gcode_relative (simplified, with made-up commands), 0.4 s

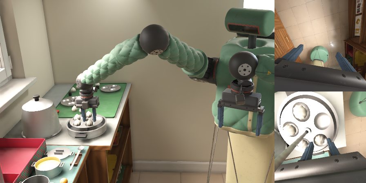R 513 -680 93, -1 0 -100, -42 91 0, 45. L 686 133 322, 0 0 -100, 0 -100 0, 110. Base. Camera 1647 388 830, -77 -52 -36, -54 84 -5

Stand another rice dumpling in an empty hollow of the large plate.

T1 G91 G1 X0.7 Y0.4 Z31.6 A0.0 B0.0 C0.0 S47.5
